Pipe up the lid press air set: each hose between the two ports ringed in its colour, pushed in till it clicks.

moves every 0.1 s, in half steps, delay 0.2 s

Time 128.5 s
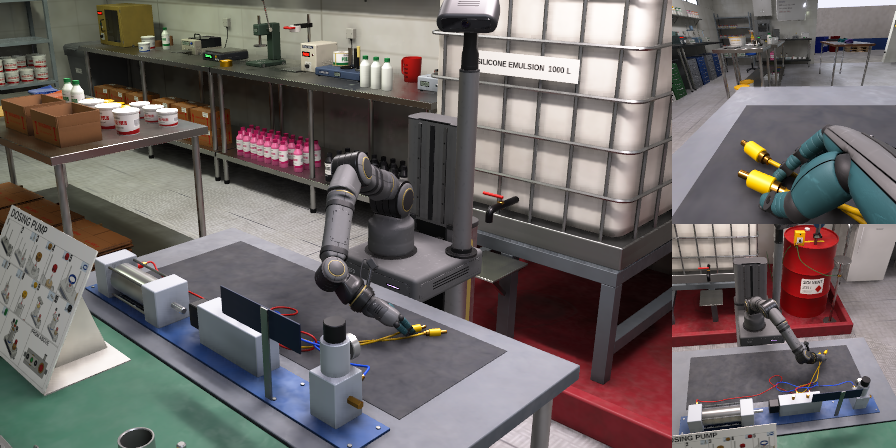C520 R539700625562570535546504411007t513523605i513550606m506537556e508628697

Ri499507500m500500502
Ri499508500
Rt500500499m500500502
R498500500i499505500m500500502
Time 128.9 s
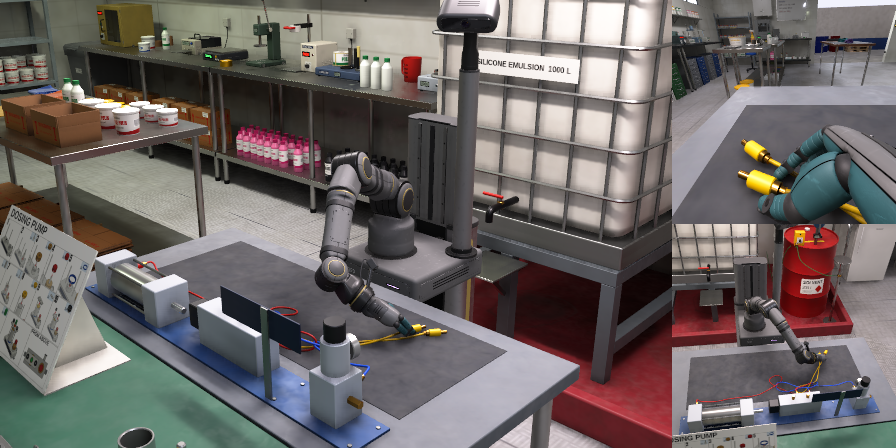C520 R539701626562570535546504411012t513520605i513553605m506537557e508628697

R496500500t500502500
R494500500t500502500m500500502
R494500500i499503501
Rm500500502
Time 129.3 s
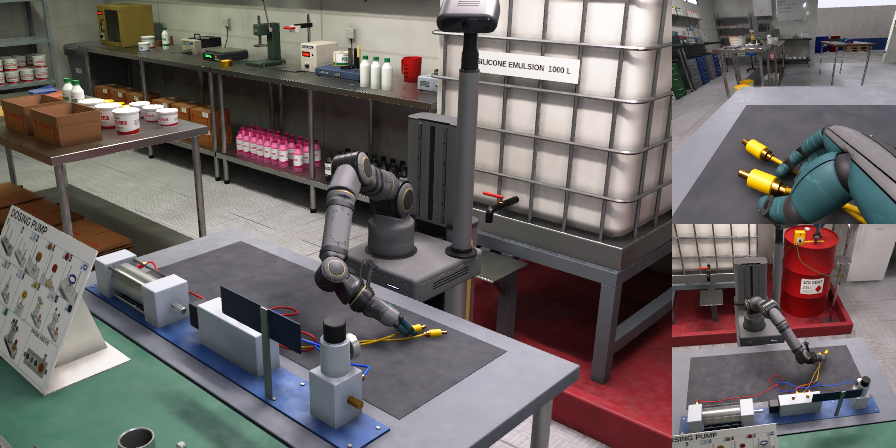C520 R539701625562570535546504411013t513521604i513557605m506537560e508628697

Ri499501501
hold
Rt500505500i500496500
Ri500494500
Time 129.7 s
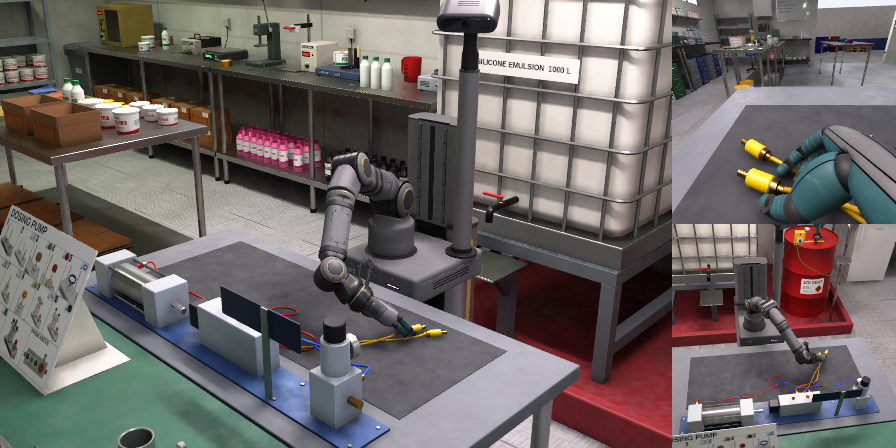C520 R539700625562570535546503411013t513522604i513558605m506536562e508628697

Ri500494500
Rt500504500i501494500
Rt500504500i501493500
Rt500501500i500496499
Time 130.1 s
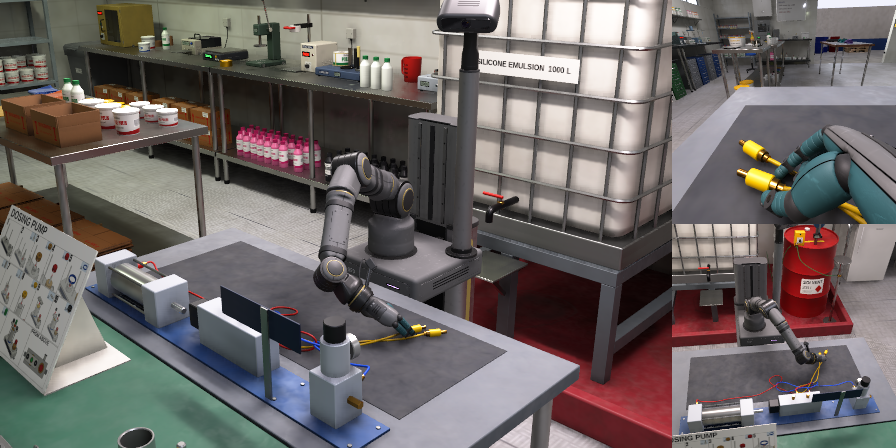C520 R539700625562570535546503411006t513526604i513554606m506536562e508628697

Rt500503499i500494498
Rt500508497i501491496m500500497
Ri501492497
Ri501493498
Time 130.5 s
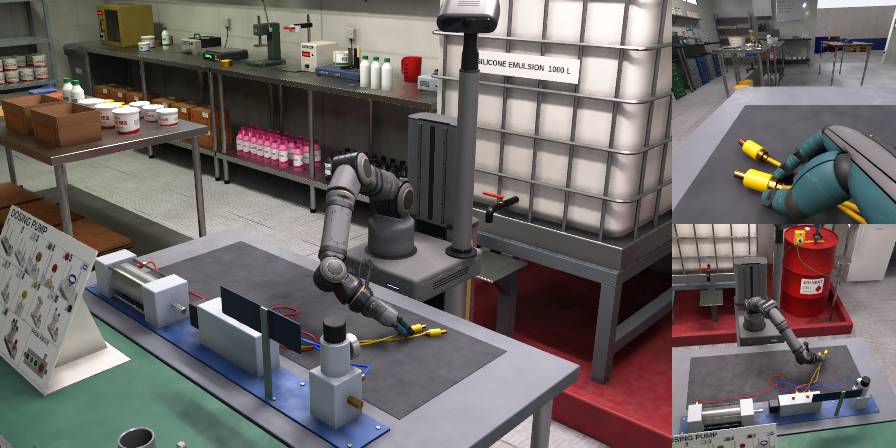C520 R539700625562570535546503411004t513527605i513551606m506537562e508628697

Rt500505499i500496499m500500497
hold
hold
R486480503500502502500t501509498i501492498m500500498
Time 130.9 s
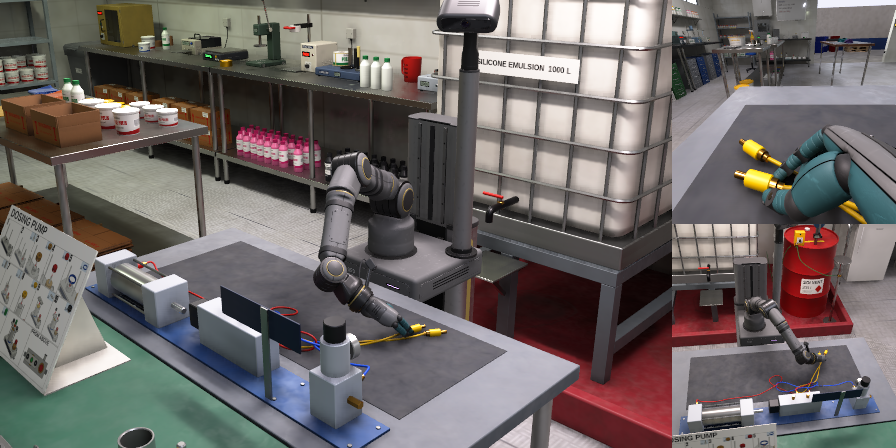C520 R539701625562570535546504411003t513527604i513550605m506537559e508628697

R474460506500506502500t501512496i502489496m500500498
R459442508502518506500t501511497i502490497m500500497
R455438511504530508500t501506498i501494498
R453446511505542512500m500501498
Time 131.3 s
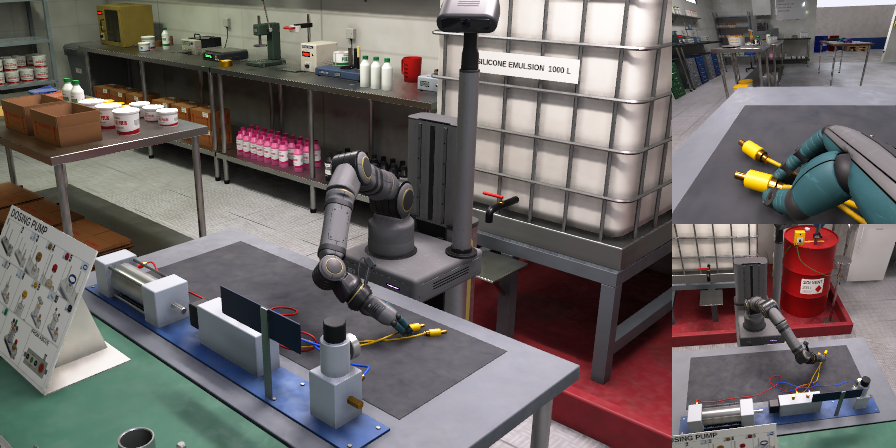C520 R537699625562571535545504411003t513528604i513550605m506537556e508627698

R455456511505546512500m500501500
R455466511507550514500
R455474511507550512500
R453480513507550512500
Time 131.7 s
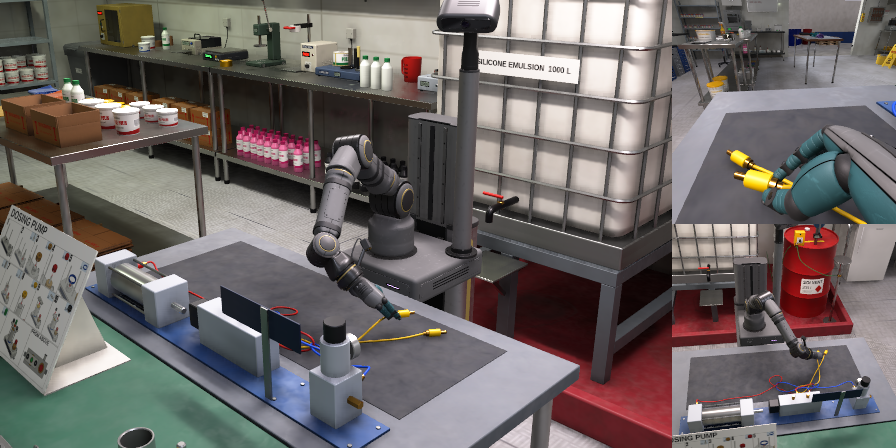C520 R531690627563573525528508404003t513528604i513550605m506538554e509617706

R451482513507550512500
R451486513509550511500
R451488513509552511500
R451490513509552509500
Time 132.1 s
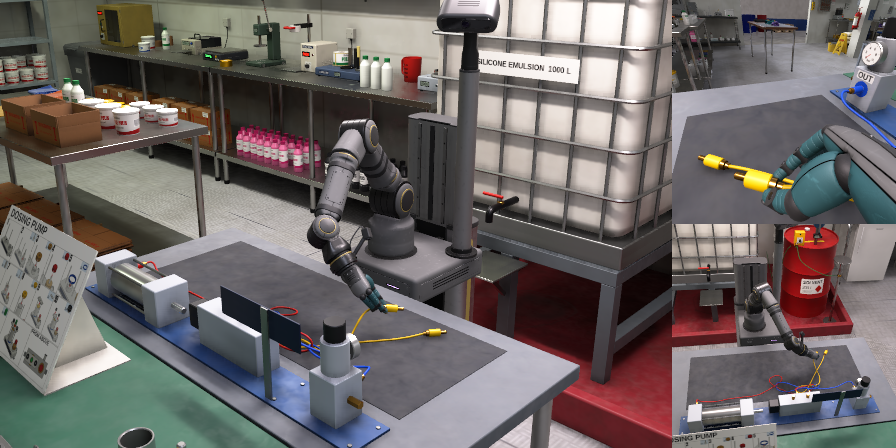C520 R524687628563577511501513401003t513528604i513550605m506538554e513610713

R451490513510552507500
R449492513510552507500
R449494511508552504500
R449494511508552504500
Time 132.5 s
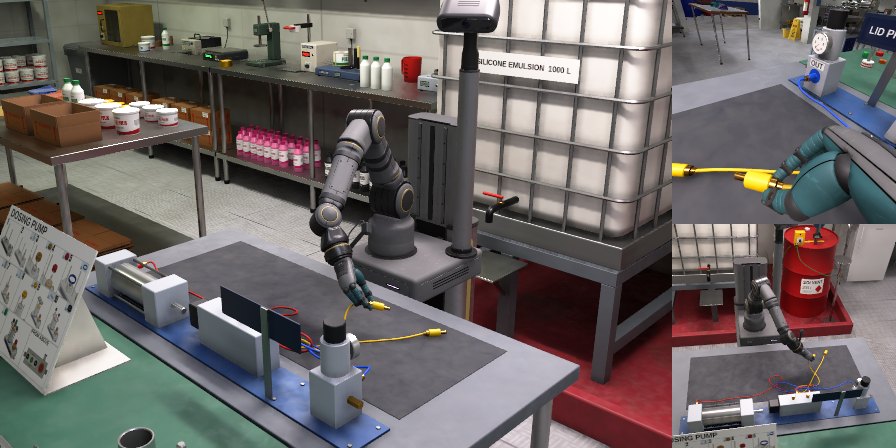C520 R516685629560580497473517405003t513528604i513550605m506538554e518605719

R449496511506552502500
R451496513506552502500
R449496513504552502500
R451496513504552502500
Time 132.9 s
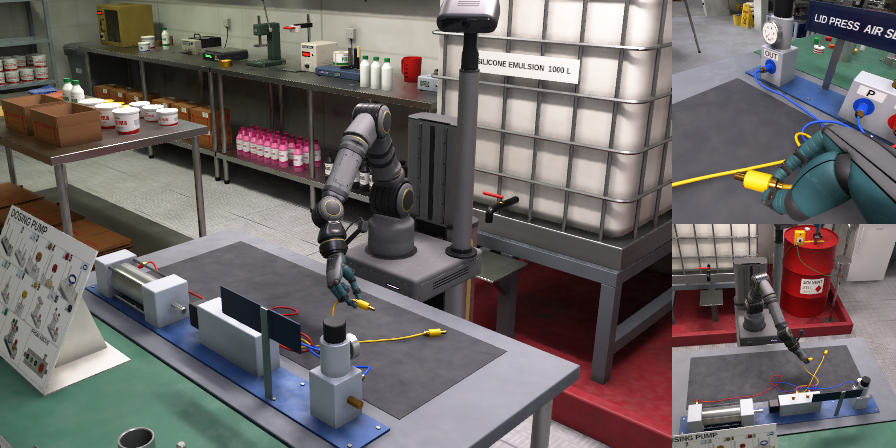C520 R508685630556582485448520417003t513528604i513550605m506538554e521602722

R449496513502552502500
R451496511502552500500
R449496511500554500500
R451496511500554500500
